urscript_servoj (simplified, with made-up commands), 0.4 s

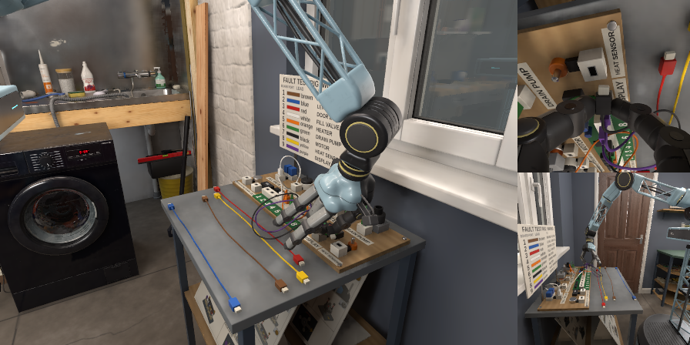R joints 12 65 -20 83 -127 -55 -50, 765 -213 68, 6 39 -92, -98 20 2, 12, tips 0 -20 176, 30 105 171, 0 16 178, -30 114 166. Torso joints 649. Base. Camera 354 -707 447, 40 84 -36, 90 -44 -2
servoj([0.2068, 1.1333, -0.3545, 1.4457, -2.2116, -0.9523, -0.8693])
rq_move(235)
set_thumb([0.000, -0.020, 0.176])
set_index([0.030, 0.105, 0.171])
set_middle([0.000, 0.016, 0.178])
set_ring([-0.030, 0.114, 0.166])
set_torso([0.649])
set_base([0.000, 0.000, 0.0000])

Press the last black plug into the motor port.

servoj([0.3223, 1.2053, -0.2502, 1.3528, -2.2083, -1.0712, -0.9980])
rq_move(255)
set_thumb([0.000, -0.017, 0.175])
set_index([0.030, 0.106, 0.171])
set_middle([0.000, 0.010, 0.176])
set_base([0.000, 0.000, 0.0001])
